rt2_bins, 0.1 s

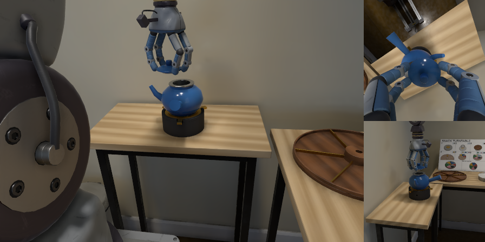R 833 -33 194, 0 1 -100, 50 87 1, 56, tips 19 -36 146, 18 36 146, -18 37 146, -18 -37 147. Camera 179 -181 357, 88 16 -45, 16 -99 -5

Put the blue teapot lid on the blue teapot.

0 130 122 124 128 128 128 171 128 128 128 128 128 128 128 128 128 128 128 128
